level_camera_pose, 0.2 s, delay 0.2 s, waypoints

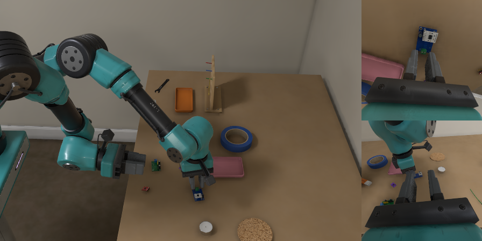R -110 830 775, 99 12 -8, -6 -14 -99, 26. L 54 956 819, 4 99 -9, -98 3 -19, 19. Camera 984, 0 65 76, 100 0 0
R472708444599512492494486401026 L514739455504599491402503481019

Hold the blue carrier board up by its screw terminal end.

L514743455502599490402500482019
